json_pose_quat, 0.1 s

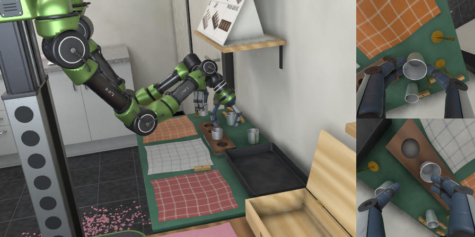R 630 -31 92, 0 0 -100, -81 58 0, 62, tips 0 -40 145, 12 39 147, -12 39 147. L 593 243 83, 0 0 -100, 57 82 0, 39, tips 0 28 145, 12 -27 147, -12 -28 147. Base. Camera 260 -1405 695, 12 92 -37, 98 -16 -10
{"right": {"position": [0.630, -0.031, 0.092], "rotation": [0.001, 0.457, -0.889, -0.001], "gripper": 0.062, "thumb": [0.000, -0.040, 0.145], "index": [0.012, 0.039, 0.147], "middle": [-0.012, 0.039, 0.147]}, "left": {"position": [0.593, 0.243, 0.083], "rotation": [0.000, 0.298, 0.955, 0.000], "gripper": 0.039, "thumb": [0.000, 0.028, 0.145], "index": [0.012, -0.027, 0.147], "middle": [-0.012, -0.028, 0.147]}, "base": [0.000, 0.000, 0.000]}

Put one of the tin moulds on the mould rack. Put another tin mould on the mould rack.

{"right": {"position": [0.678, -0.042, 0.091], "rotation": [0.002, 0.449, -0.893, -0.001], "thumb": [0.000, -0.041, 0.145]}, "left": {"position": [0.592, 0.208, 0.089], "rotation": [0.000, 0.351, 0.936, -0.001], "gripper": 0.024, "thumb": [0.000, 0.021, 0.143], "index": [0.012, -0.021, 0.145], "middle": [-0.012, -0.021, 0.145]}}
